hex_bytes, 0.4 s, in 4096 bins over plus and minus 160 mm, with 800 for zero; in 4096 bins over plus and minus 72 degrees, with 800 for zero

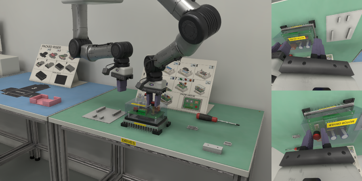R 83 371 1099, 0 100 0, -87 0 49, 26. L -59 323 1148, -1 100 1, -65 -1 76, 0. Base. Camera 1349, 0 28 96, 100 -1 0

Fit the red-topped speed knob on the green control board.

7FE80177F8008008009EA8008007E6800800800930800800800
